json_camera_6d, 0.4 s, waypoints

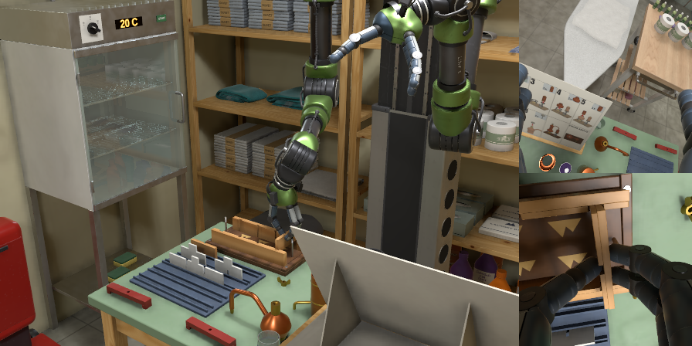R 75 168 1666, 12 95 28, 79 8 -61, 4, tips 0 -12 145, 12 10 146, -12 10 146. L 204 -183 1065, -46 79 -40, -89 -38 26, 126, tips 0 75 145, 12 -74 147, -12 -74 147. Base. Camera 1626, -2 -93 -36
{"right": {"position": [0.075, 0.168, 1.666], "rotation": [0.601, -0.292, 0.744, 0.790, 0.077, -0.608], "gripper": 0.004, "thumb": [0.000, -0.012, 0.145], "index": [0.012, 0.010, 0.146], "middle": [-0.012, 0.010, 0.146]}, "left": {"position": [0.204, -0.183, 1.065], "rotation": [-0.057, -0.475, -0.878, -0.888, -0.379, 0.262], "gripper": 0.126, "thumb": [0.000, 0.075, 0.145], "index": [0.012, -0.074, 0.147], "middle": [-0.012, -0.074, 0.147]}, "base": [0.000, 0.000, 0.000]}

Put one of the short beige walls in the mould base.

{"right": {"position": [0.075, 0.187, 1.673], "rotation": [0.601, -0.293, 0.743, 0.791, 0.088, -0.605], "gripper": 0.000, "thumb": [0.000, 0.001, 0.139], "index": [0.012, -0.001, 0.141], "middle": [-0.012, -0.003, 0.141]}, "left": {"position": [0.204, -0.183, 1.065], "rotation": [-0.057, -0.475, -0.878, -0.888, -0.378, 0.262], "gripper": 0.126, "thumb": [0.000, 0.075, 0.145], "index": [0.012, -0.074, 0.147], "middle": [-0.012, -0.074, 0.147]}, "base": [0.000, 0.000, 0.000]}
